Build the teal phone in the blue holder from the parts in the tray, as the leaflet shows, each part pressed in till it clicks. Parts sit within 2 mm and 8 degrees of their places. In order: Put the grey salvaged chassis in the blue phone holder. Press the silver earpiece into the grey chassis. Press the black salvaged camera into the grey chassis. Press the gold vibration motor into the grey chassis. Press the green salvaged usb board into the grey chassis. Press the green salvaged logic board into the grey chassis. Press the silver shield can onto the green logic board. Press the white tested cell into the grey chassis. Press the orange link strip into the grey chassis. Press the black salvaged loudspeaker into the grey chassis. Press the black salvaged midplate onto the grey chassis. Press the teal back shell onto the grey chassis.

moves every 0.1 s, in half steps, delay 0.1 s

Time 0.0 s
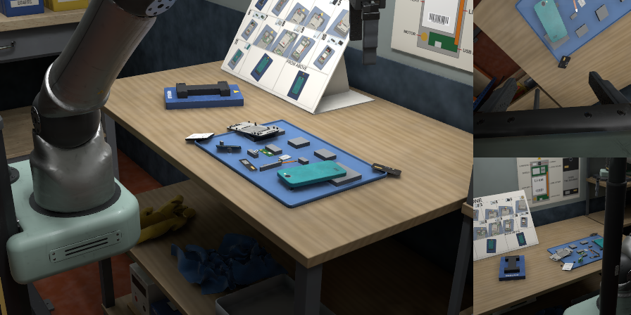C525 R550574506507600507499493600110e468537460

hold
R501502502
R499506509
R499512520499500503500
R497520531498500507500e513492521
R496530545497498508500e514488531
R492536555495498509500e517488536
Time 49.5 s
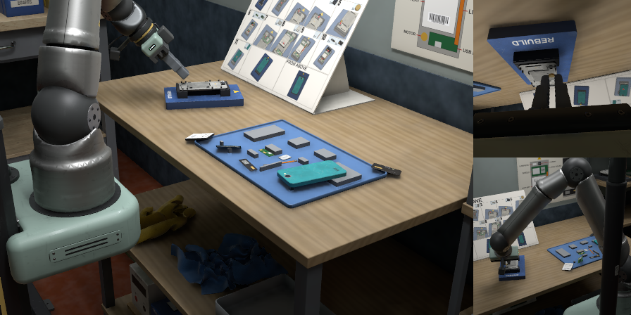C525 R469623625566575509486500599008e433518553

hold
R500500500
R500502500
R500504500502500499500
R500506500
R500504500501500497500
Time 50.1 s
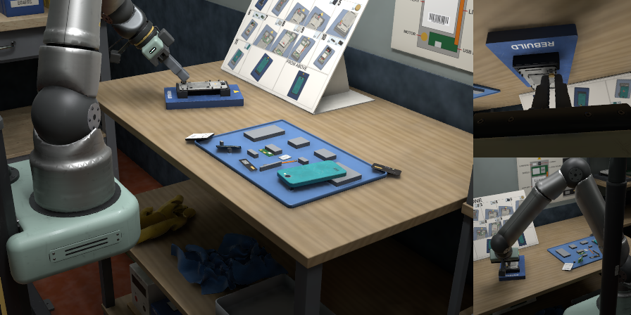C525 R469624625566574510486500599008e433518553

R500504500
R500504500
R500502500500500500507
hold
hold
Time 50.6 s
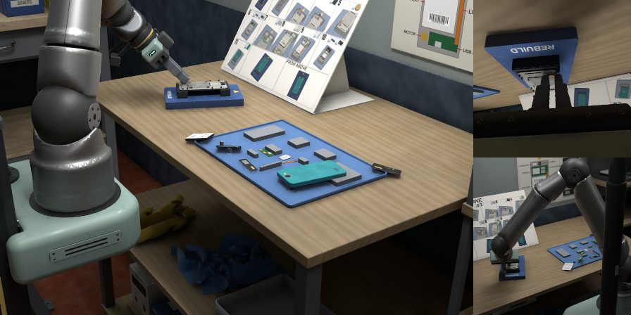C525 R469625625567574510486499599009e433519554

hold
hold
R500494500
R500488500
hold
R502498499
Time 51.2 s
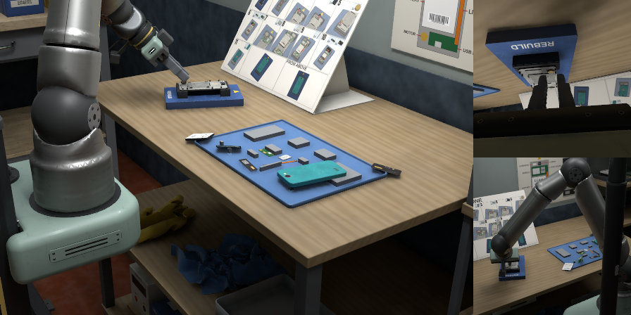C525 R469623625567574510486499599015e433518553

hold
R500500500500500500496
hold
hold
R500500500500500500497
hold
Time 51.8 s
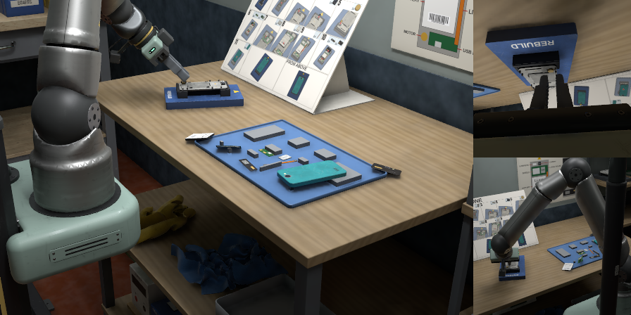C525 R469623625567574510486499599011e433518553

R500500500500500500497
hold
hold
R500502500
R500506500
R500508500
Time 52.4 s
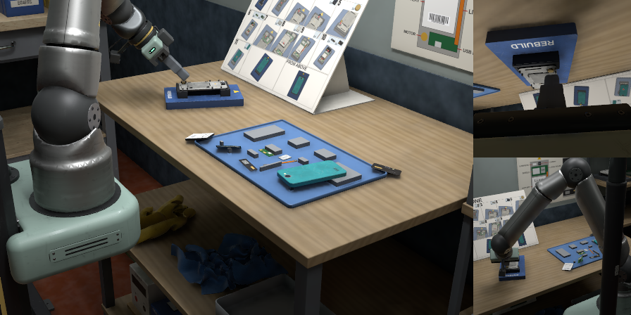C525 R469623625567574510486499599000e433518553

R500506500
R500504500
R500504500
hold
hold
R500506500
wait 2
R493490503
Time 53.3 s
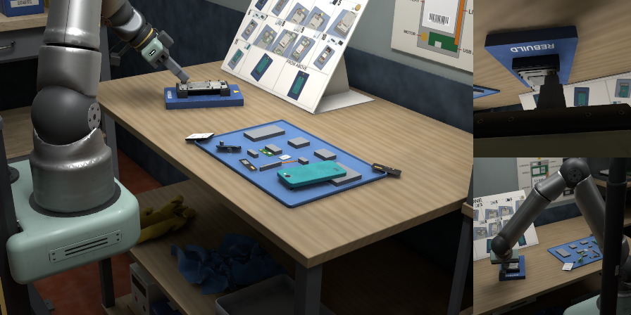C525 R469624625567573510486499599000e433519554

R486478508499500503519
R490480506
R496492501500500500500
hold
R500500500
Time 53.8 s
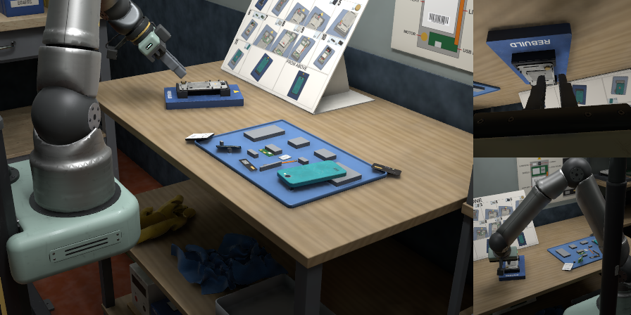C525 R467621626567574510486499599019e432518553

hold
hold
hold
R500490500511508513500
R499482498524518527500
R502482495533524539500
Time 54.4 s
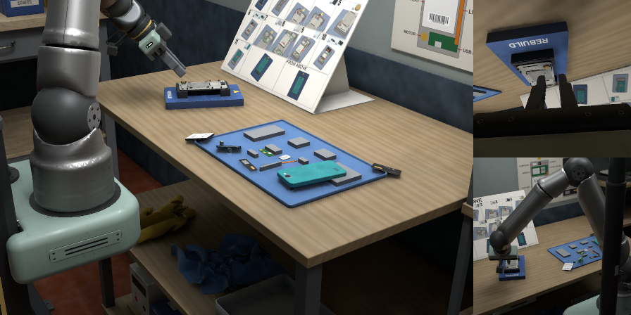C525 R467620626562577511491493599019e433517551

R502488495538530547500
R502490495540534551500
R500492496538534552496
R500494494536536553500
R500496494534536553500
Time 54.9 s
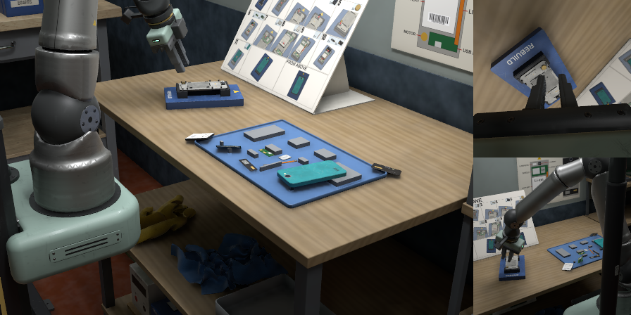C525 R467617625528592528531463588019e435512536

R500498496532532554500
R501500497529530551500
R500504500527530552500
R497506503527528552500
R499508503526528554500e543508496
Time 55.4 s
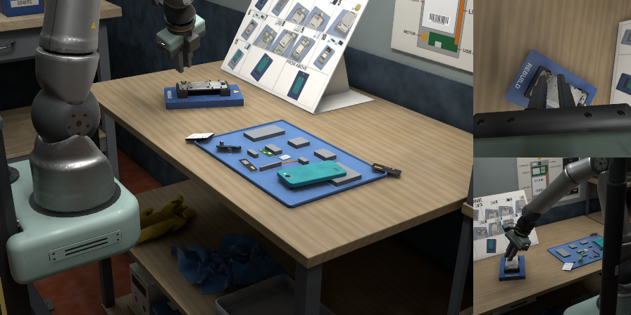C525 R467617624496586551573468560015e440511528

R497510503526528561500e558514499
R498514507525526557500e567518501
R498518507519518542500
R497516508512510525500
R499508503505504513500
